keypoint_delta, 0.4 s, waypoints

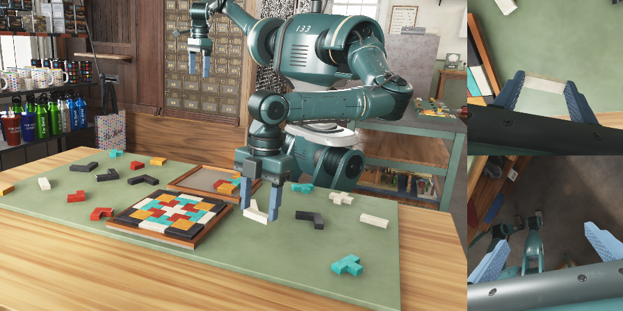R -121 127 1447, 0 100 0, -49 0 87, 110. L 69 329 723, -1 100 -1, 76 0 -65, 59. Base. Camera 403, 2 29 96, 100 -5 0

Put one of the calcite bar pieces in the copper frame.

R500500500 L489490609466500483538500521 B500500500
